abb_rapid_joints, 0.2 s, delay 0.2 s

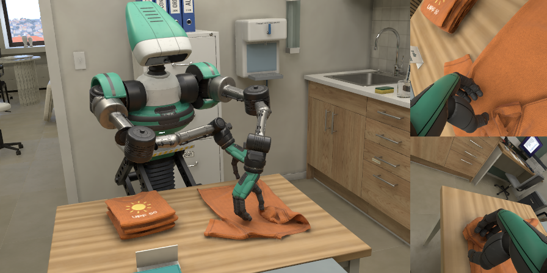R joints 77 2 -96 106 -146 76 -108, 338 201 34, 0 0 -100, 79 61 0, 35, tips 15 22 124, 21 71 125, 4 72 125, -12 72 121, -28 74 109. L joints 94 13 -100 56 105 -71 -72, 591 53 37, 19 36 -91, 29 86 41, 34, tips 15 -22 124, 21 -71 125, 4 -71 126, -13 -72 121, -27 -74 109. Torso joints 229. Base. Camera 1564 -676 641, -83 48 -28, 51 86 -4
T_ROB_R: MoveAbsJ [77.4,1.6,-95.6,105.6,-146.3,76.1,-108.4], vmax, fine, tool0;
T_ROB_R: g_MoveTo 35.1;
T_ROB_R: Set_thumb [15.1,21.5,124.2];
T_ROB_R: Set_index [21.1,71.3,125.2];
T_ROB_R: Set_middle [4.2,72.0,125.3];
T_ROB_R: Set_ring [-12.2,71.9,121.3];
T_ROB_R: Set_little [-27.7,74.1,108.9];
T_ROB_L: MoveAbsJ [94.2,13.5,-100.3,55.6,104.6,-71.0,-71.6], vmax, fine, tool0;
T_ROB_L: g_MoveTo 34.1;
T_ROB_L: Set_thumb [15.2,-22.4,124.1];
T_ROB_L: Set_index [21.3,-71.4,125.5];
T_ROB_L: Set_middle [4.3,-71.5,125.6];
T_ROB_L: Set_ring [-12.6,-72.1,121.3];
T_ROB_L: Set_little [-27.4,-73.6,109.3];
Set_torso [229.3];
Set_base [0.0,0.0,0.0];

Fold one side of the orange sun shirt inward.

T_ROB_R: MoveAbsJ [78.4,2.0,-94.6,107.8,-145.1,78.0,-108.0], vmax, fine, tool0;
T_ROB_R: g_MoveTo 34.7;
T_ROB_R: Set_thumb [15.0,22.3,124.1];
T_ROB_R: Set_index [21.1,71.8,125.9];
T_ROB_R: Set_middle [4.3,72.0,125.4];
T_ROB_R: Set_ring [-12.1,72.0,121.2];
T_ROB_R: Set_little [-27.7,74.3,108.9];
T_ROB_L: MoveAbsJ [92.9,15.5,-95.9,53.8,109.2,-71.8,-72.2], vmax, fine, tool0;
T_ROB_L: g_MoveTo 34.2;
T_ROB_L: Set_thumb [15.0,-22.0,124.2];
T_ROB_L: Set_index [21.3,-71.6,125.4];
T_ROB_L: Set_middle [4.4,-72.0,125.8];
T_ROB_L: Set_ring [-12.6,-72.3,121.3];
T_ROB_L: Set_little [-27.6,-73.7,109.6];
